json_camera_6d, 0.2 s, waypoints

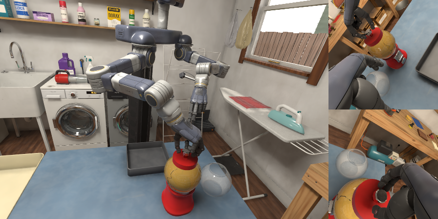R 79 149 590, -9 90 43, 99 13 -7, 36, tips 15 21 124, 24 72 126, 6 72 125, -10 41 62, -22 40 55. L 139 28 813, -9 90 43, 23 -40 89, 96, tips 15 12 123, 23 -106 124, 6 -106 125, -10 -40 67, -21 -39 59. Base. Camera 1468, 9 -90 -43
{"right": {"position": [0.079, 0.149, 0.590], "rotation": [0.120, -0.417, 0.901, 0.989, 0.133, -0.071], "gripper": 0.036, "thumb": [0.015, 0.021, 0.124], "index": [0.024, 0.072, 0.126], "middle": [0.006, 0.072, 0.125], "ring": [-0.010, 0.041, 0.062], "little": [-0.022, 0.040, 0.055]}, "left": {"position": [0.139, 0.028, 0.813], "rotation": [-0.968, -0.180, 0.176, 0.235, -0.396, 0.888], "gripper": 0.096, "thumb": [0.015, 0.012, 0.123], "index": [0.023, -0.106, 0.124], "middle": [0.006, -0.106, 0.125], "ring": [-0.010, -0.040, 0.067], "little": [-0.021, -0.039, 0.059]}, "base": [0.000, 0.000, 0.000]}

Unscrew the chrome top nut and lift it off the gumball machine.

{"right": {"position": [0.080, 0.148, 0.590], "rotation": [0.459, -0.345, 0.819, 0.884, 0.272, -0.381], "gripper": 0.036, "thumb": [0.015, 0.021, 0.124], "index": [0.024, 0.072, 0.126], "middle": [0.006, 0.073, 0.125], "ring": [-0.010, 0.040, 0.064], "little": [-0.021, 0.039, 0.059]}, "left": {"position": [0.140, 0.029, 0.812], "rotation": [-0.970, -0.174, 0.170, 0.226, -0.396, 0.890], "gripper": 0.096, "thumb": [0.015, 0.012, 0.123], "index": [0.023, -0.106, 0.124], "middle": [0.005, -0.106, 0.125], "ring": [-0.010, -0.040, 0.066], "little": [-0.021, -0.039, 0.059]}, "base": [0.000, 0.000, 0.000]}
